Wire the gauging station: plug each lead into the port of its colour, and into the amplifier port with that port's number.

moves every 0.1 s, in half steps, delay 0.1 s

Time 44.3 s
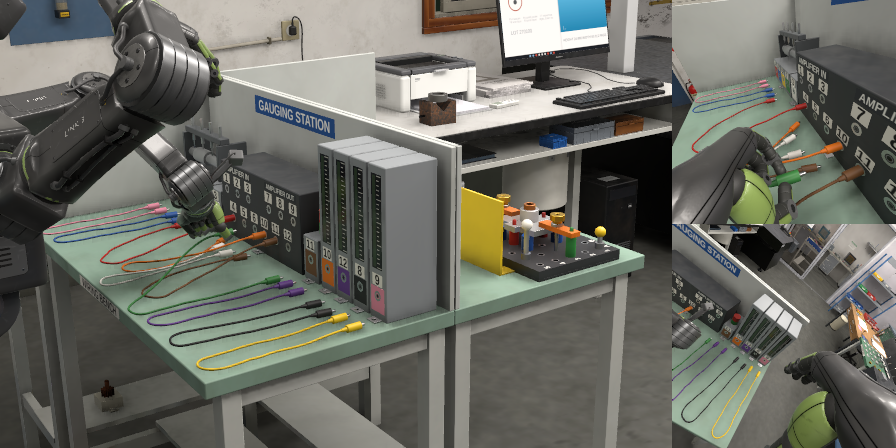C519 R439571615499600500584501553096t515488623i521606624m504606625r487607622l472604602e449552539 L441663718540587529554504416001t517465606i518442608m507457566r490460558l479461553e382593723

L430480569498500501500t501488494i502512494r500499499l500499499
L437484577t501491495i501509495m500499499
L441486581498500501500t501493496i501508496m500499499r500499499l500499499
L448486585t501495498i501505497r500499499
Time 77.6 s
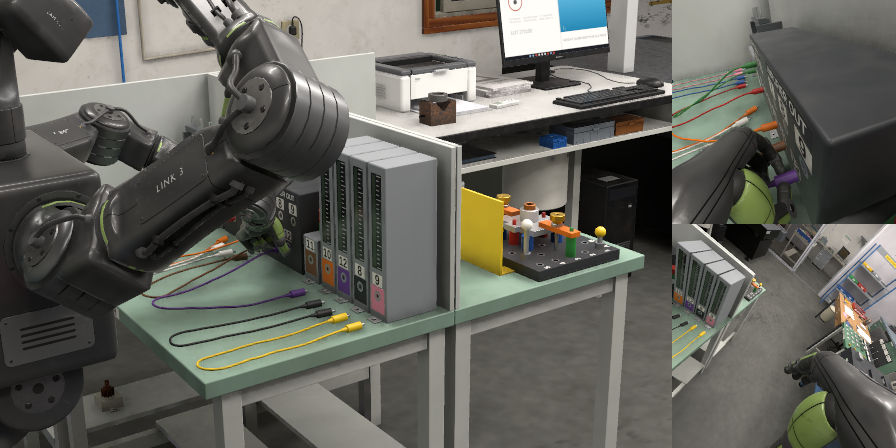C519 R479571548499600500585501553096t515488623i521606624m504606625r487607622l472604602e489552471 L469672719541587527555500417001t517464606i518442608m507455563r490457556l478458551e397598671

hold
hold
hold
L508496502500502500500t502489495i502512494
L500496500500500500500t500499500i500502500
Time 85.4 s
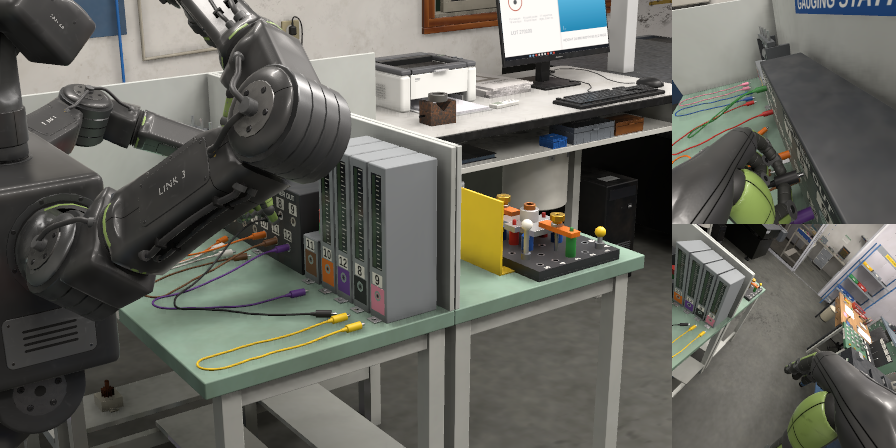C519 R479571548499600500585501553096t515488623i521606624m504606625r487607622l472604602e489552472 L464658723540588527555500417002t517465606i518442608m506455563r490457556l478458551e389590673

Lt502492497i501508496
L506498499t503490496i502509495
Lt503489495i502510494
Lt504486493i503513493
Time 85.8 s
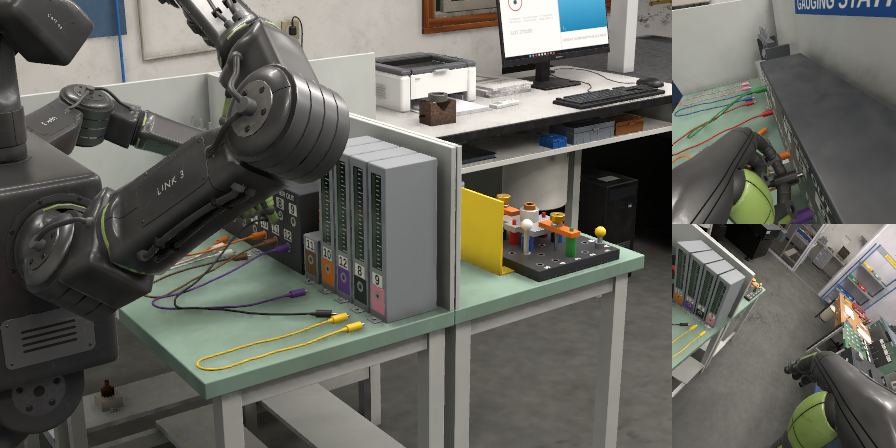C519 R479571548499600500585501553096t515488623i521606624m504606625r487607622l472604602e489552472 L464658723540588527556500417002t516465606i518442608m506455563r490457556l478458551e390590673

L507496496t504481489i504518489
L510494497
L512494498i504518488
L514494497
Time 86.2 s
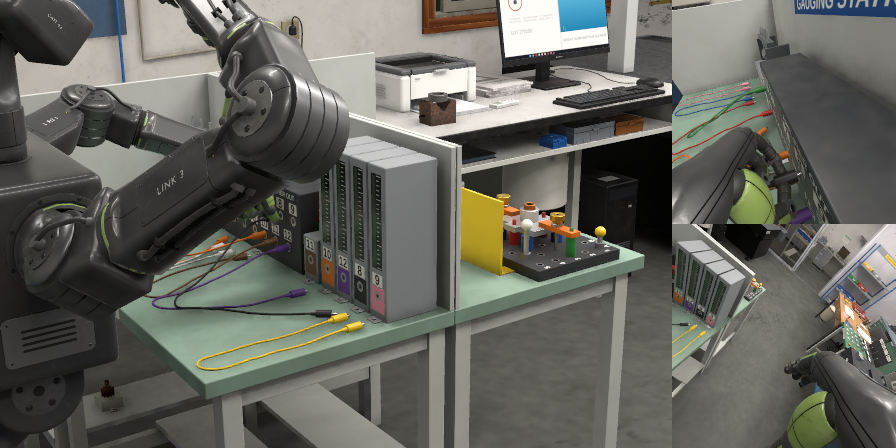C519 R479571548499600500585501553096t515488623i521606624m504606625r487607622l472604602e489552472 L465658723539588527556500417001t517464606i518442608m506455563r490457556l478458551e390590673

L517494498
L518494500
L521494500
L522494502
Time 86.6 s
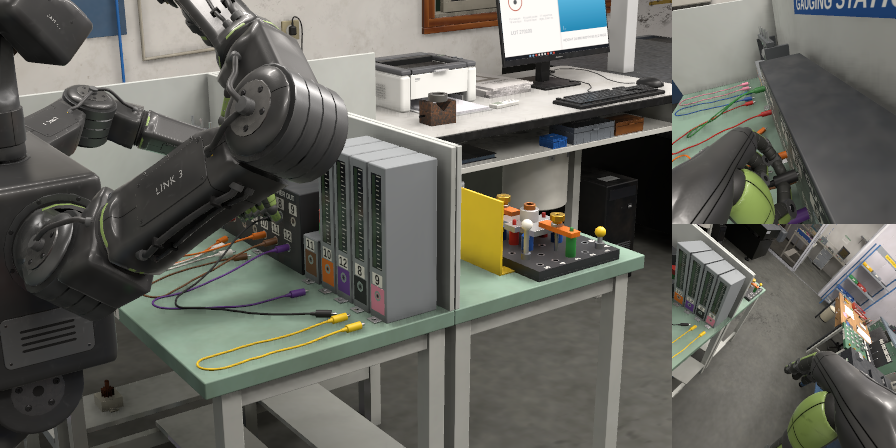C519 R479571548499600500585501553096t515488623i521606624m504606625r487607622l472604602e489552472 L465657724539588527556500417001t517464605i518442608m506455563r490457556l478458551e391590672

L521494500
L521494500
L521494500
L521494500
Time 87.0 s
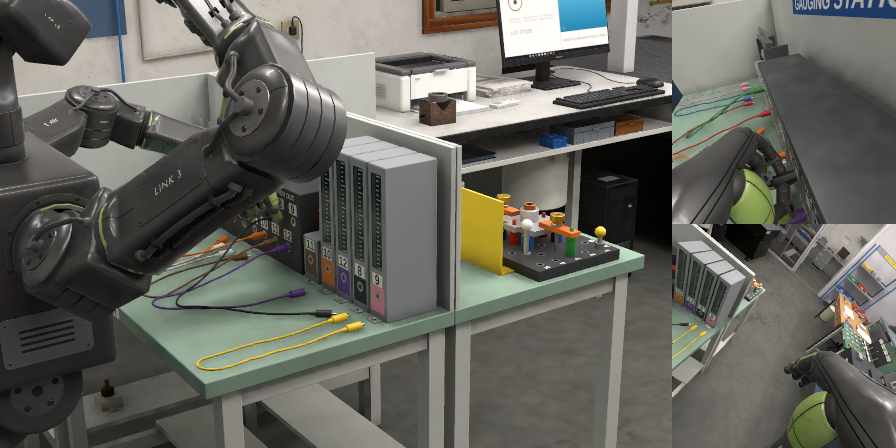C519 R478570548499600500585501553096t515488623i521606624m504606625r487607622l472604602e489552472 L466657724539588527556500417001t516464605i518442608m506455563r490457556l478458551e393591672

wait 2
L511496499500502500500t502490496i502511495
L501498497500500500500t501500500i500501500
L501498497t500502500i500498500
L500496496t500504500i500497500
L489484488t500503500
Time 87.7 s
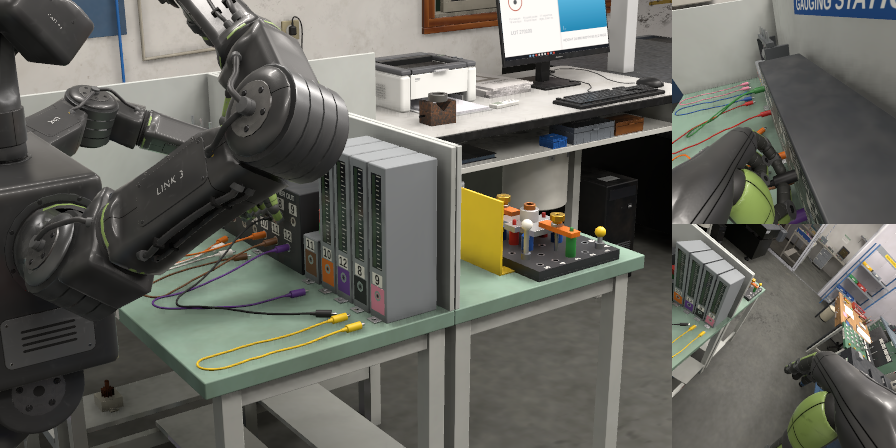C519 R479571548499600500585501553096t515488623i521606624m504606625r487607622l472604602e489552471 L466657724539588527557500418003t516465605i518440608m506455563r490457556l478458551e392591672

L475470475500502500500t500501500
L477468449500504500500i500501499
L491480423501506497500i499500499m500501502r500501502l500501501
L507504408501506497500t501501501i500499500m500501506r500502504l500502504
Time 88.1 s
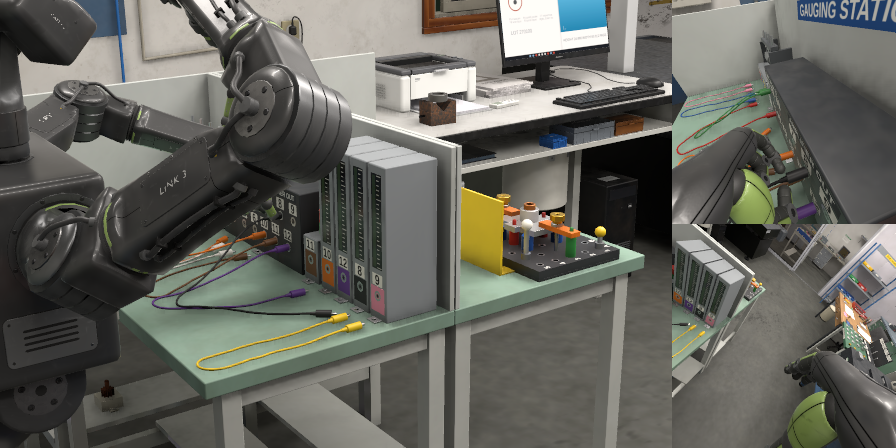C519 R479571548499600500585501553096t515488623i521606624m504606625r487607622l472604602e489552471 L463653718540588526555500417006t516467605i518438608m506455563r490457556l478458551e386588673

L519526404501506497500i500499500m500500507r500503505l501502506e519500497
L523544408502508499500t501501501m500500506r500501506l500500504
L521554412502508499500m500500506l500500502
L517562414501506497500m500500502r500500504l500500502
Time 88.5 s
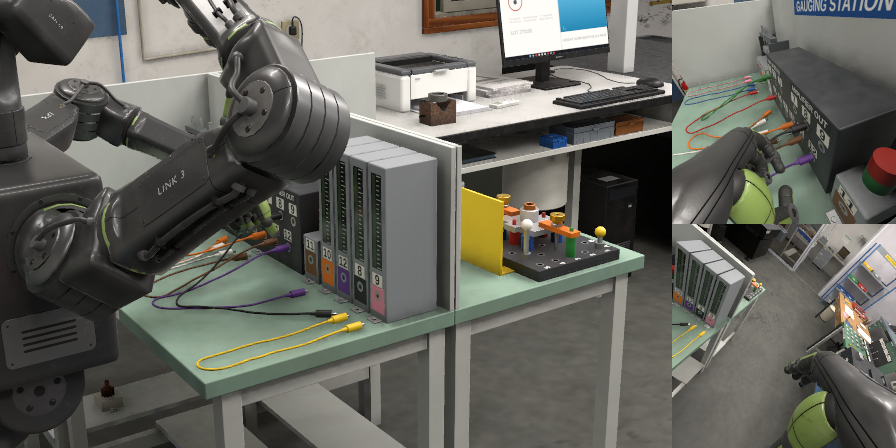C519 R479571548499600500585501553096t515488623i521606624m504606625r487607622l472604602e489552472 L466658699543587525551500414007t517468606i518437608m506456570r490460561l478460556e389588673

L516558419501506497500m500500502r500500502
L514548433501506497500m500500502r500500502
L510534451l501500501
L505518475500502500500
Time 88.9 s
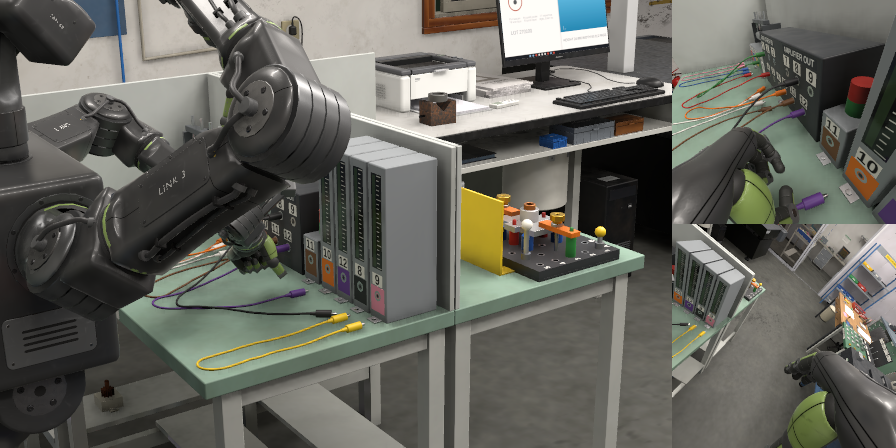C519 R479571548499600500585501553096t515488623i521606624m504606625r487607622l472604602e489552472 L470670682545586524547500412007t517469606i518437608m506457573r490459565l478460558e398595671

Ll500500501
hold
Ll500501501
hold
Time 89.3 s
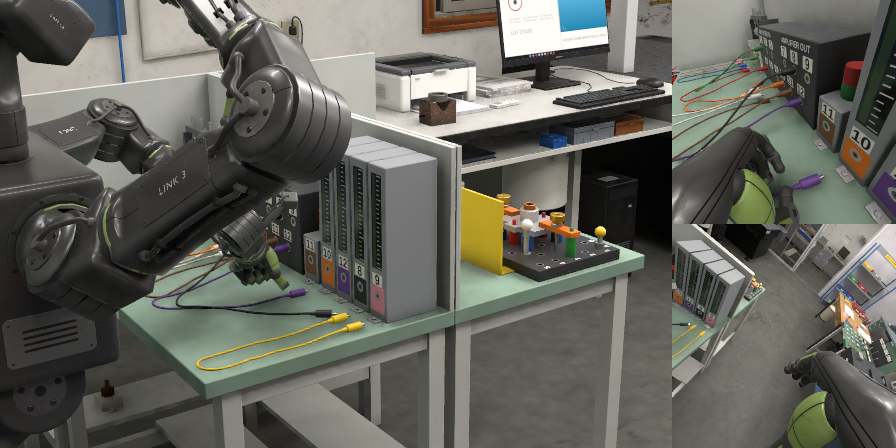C519 R479571548499600500585501553096t515488623i521606624m504606625r487607622l472604602e489552472 L470673679545586524546501411007t517469606i518437608m506457574r490459566l478460559e400596670

hold
hold
hold
L497496499
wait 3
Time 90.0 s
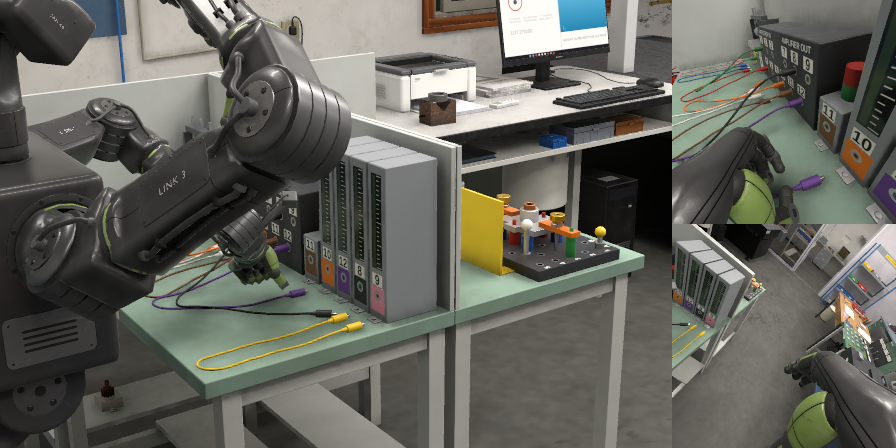C519 R479571548499600500585501553096t515488623i521606624m504606625r487607622l472604602e489552471 L470672679545586524546500411007t517469606i518437608m506457574r490459566l478461560e400596670

L516510509503500501500
L532520517505500502500
L531526515506500503500
L522526511505498502500
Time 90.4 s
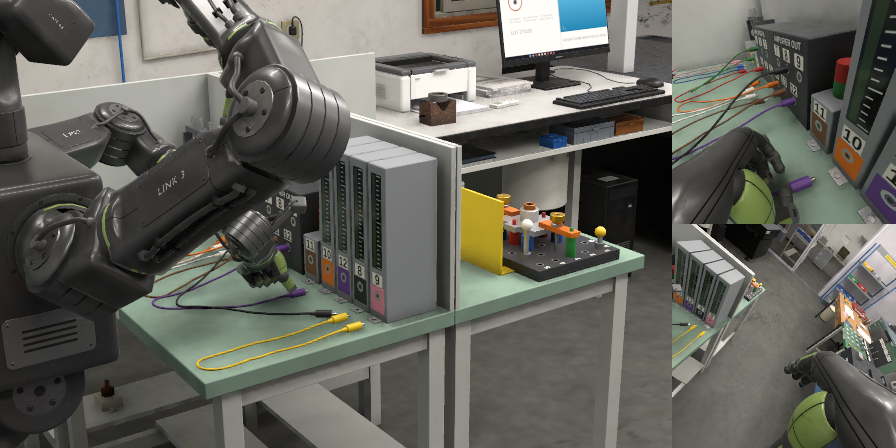C519 R479571548499600500585501553096t515488623i521606624m504606625r487607622l472604602e489552471 L473675681545586525546502411007t517469606i518437608m506457574r490459566l478461560e403598669

L512526505
L504522503502500499500
L498512501
hold
